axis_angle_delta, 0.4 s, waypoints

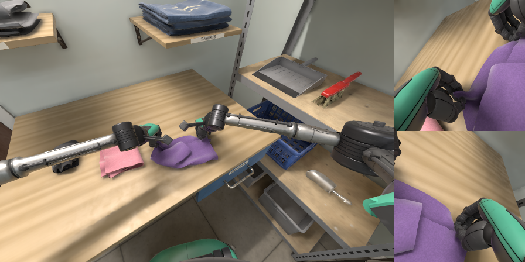R 523 -132 814, -7 0 -100, 100 7 -7, 0, tips 16 52 117, 21 58 124, 4 56 123, -13 57 122, -27 59 109. L 516 55 829, 7 -2 -100, -95 29 -7, 1, tips 17 -45 119, 21 -61 124, 4 -60 123, -13 -62 122, -27 -64 110. Base. Head -12 42. Camera 125 -17 1317, 65 -16 -74, -21 -98 2

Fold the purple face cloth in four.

right position: -0.4 -0.1 -0.2; rotation: -0.49 0.87 0.10 0.2; thumb: 0.2 0.8 -0.4; index: -0.1 -1.2 -0.4; middle: 0.0 -0.4 0.0; ring: 0.0 -0.4 0.0; little: 0.0 -0.3 0.0
left position: 0.1 0.0 0.1; gripper: 0.0; thumb: 0.2 -1.8 -0.9; index: -0.1 1.7 -0.6; middle: 0.0 0.7 -0.2; ring: 0.0 0.6 0.0; little: 0.0 0.5 0.0
base: -0.1 0.0 0.0
head: -0.1 0.0
